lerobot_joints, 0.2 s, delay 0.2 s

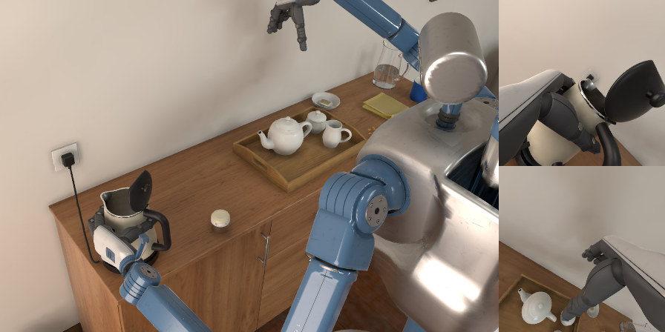R joints 81 41 -52 98 57 -98 44, 830 -226 1263, 0 -2 -100, 100 0 0, 136, tips 21 -16 175, 30 148 177, 6 149 178, -18 150 173, -40 147 146. L joints -21 34 25 110 91 -25 31, 660 522 959, 64 -75 -17, -76 -65 -1, 127, tips 20 13 176, 29 -133 178, 5 -137 178, -18 -139 173, -40 -138 151. Torso joints 416. Camera -335 979 2039, 57 -53 -64, -64 -77 7
{"right_j1.pos": 81.4, "right_j2.pos": 40.9, "right_j3.pos": -51.6, "right_j4.pos": 98.4, "right_j5.pos": 57.2, "right_j6.pos": -97.9, "right_j7.pos": 43.5, "right_grip.pos": 100, "right_thumb_x.pos": 21.2, "right_thumb_y.pos": -15.5, "right_thumb_z.pos": 175.3, "right_index_x.pos": 29.9, "right_index_y.pos": 148.5, "right_index_z.pos": 177.0, "right_middle_x.pos": 5.6, "right_middle_y.pos": 149.2, "right_middle_z.pos": 177.9, "right_ring_x.pos": -17.8, "right_ring_y.pos": 149.7, "right_ring_z.pos": 172.7, "right_little_x.pos": -39.9, "right_little_y.pos": 147.0, "right_little_z.pos": 145.9, "left_j1.pos": -20.7, "left_j2.pos": 34.3, "left_j3.pos": 24.9, "left_j4.pos": 109.5, "left_j5.pos": 91.1, "left_j6.pos": -25.5, "left_j7.pos": 31.4, "left_grip.pos": 93, "left_thumb_x.pos": 19.7, "left_thumb_y.pos": 13.4, "left_thumb_z.pos": 175.6, "left_index_x.pos": 28.9, "left_index_y.pos": -133.4, "left_index_z.pos": 178.1, "left_middle_x.pos": 5.1, "left_middle_y.pos": -137.1, "left_middle_z.pos": 178.2, "left_ring_x.pos": -17.7, "left_ring_y.pos": -139.0, "left_ring_z.pos": 172.7, "left_little_x.pos": -39.8, "left_little_y.pos": -138.0, "left_little_z.pos": 150.6, "t1.pos": 416.1}

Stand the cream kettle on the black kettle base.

{"right_j1.pos": 81.4, "right_j2.pos": 40.8, "right_j3.pos": -51.6, "right_j4.pos": 98.5, "right_j5.pos": 57.2, "right_j6.pos": -97.9, "right_j7.pos": 43.6, "right_grip.pos": 100, "right_thumb_x.pos": 21.2, "right_thumb_y.pos": -15.5, "right_thumb_z.pos": 175.3, "right_index_x.pos": 29.9, "right_index_y.pos": 148.4, "right_index_z.pos": 177.0, "right_middle_x.pos": 5.6, "right_middle_y.pos": 149.1, "right_middle_z.pos": 178.0, "right_ring_x.pos": -17.8, "right_ring_y.pos": 149.7, "right_ring_z.pos": 172.7, "right_little_x.pos": -39.9, "right_little_y.pos": 147.0, "right_little_z.pos": 145.9, "left_j1.pos": -20.7, "left_j2.pos": 33.8, "left_j3.pos": 24.5, "left_j4.pos": 108.9, "left_j5.pos": 91.3, "left_j6.pos": -25.6, "left_j7.pos": 30.6, "left_grip.pos": 81, "left_thumb_x.pos": 20.7, "left_thumb_y.pos": -28.6, "left_thumb_z.pos": 180.6, "left_index_x.pos": 29.0, "left_index_y.pos": -110.9, "left_index_z.pos": 179.2, "left_middle_x.pos": 6.1, "left_middle_y.pos": -120.1, "left_middle_z.pos": 177.2, "left_ring_x.pos": -17.3, "left_ring_y.pos": -132.4, "left_ring_z.pos": 173.0, "left_little_x.pos": -38.8, "left_little_y.pos": -137.0, "left_little_z.pos": 150.6, "t1.pos": 416.4}
